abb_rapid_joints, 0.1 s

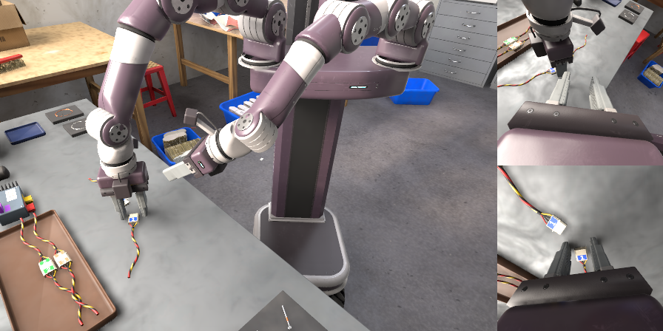R joints 38 59 17 71 0 33 -52, 439 -482 14, 0 0 -100, -25 97 0, 38. L joints -45 76 2 52 77 47 63, 401 -377 115, -21 -80 -57, -96 26 -1, 38. Torso joints 733. Camera 967 -195 542, -81 -3 -59, -4 100 1
T_ROB_R: MoveAbsJ [37.7,58.6,16.6,71.3,0.2,33.4,-52.3], vmax, fine, tool0;
T_ROB_R: g_MoveTo 37.8;
T_ROB_L: MoveAbsJ [-44.9,76.4,1.8,52.1,77.3,47.0,63.1], vmax, fine, tool0;
T_ROB_L: g_MoveTo 38.4;
Set_torso [733.0];

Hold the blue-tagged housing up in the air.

T_ROB_R: MoveAbsJ [37.7,58.7,16.7,71.3,0.2,33.2,-52.3], vmax, fine, tool0;
